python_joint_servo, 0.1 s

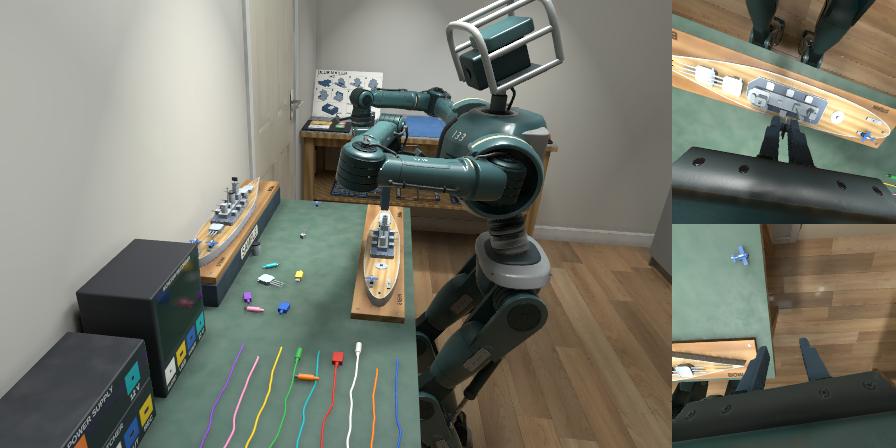R joints 101 79 -94 114 95 -96 25, 380 -378 149, -1 0 -100, 17 -99 0, 42. L joints 98 22 -85 126 -80 92 -70, 286 30 158, 0 0 -100, -9 100 0, 12. Torso joints 387. Base. Camera 298 1252 655, 9 -90 -42, -99 -11 3
right.servo_j([1.770, 1.387, -1.642, 1.985, 1.660, -1.683, 0.429])
right.gripper.move(0.042)
left.servo_j([1.705, 0.379, -1.491, 2.195, -1.393, 1.600, -1.229])
left.gripper.move(0.012)
torso.move(0.387)
base.move(0.000, 0.000, 0.000)

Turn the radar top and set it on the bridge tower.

right.servo_j([1.770, 1.385, -1.641, 1.985, 1.661, -1.683, 0.431])
left.servo_j([1.672, 0.255, -1.529, 2.131, -1.460, 1.571, -1.242])
left.gripper.move(0.009)
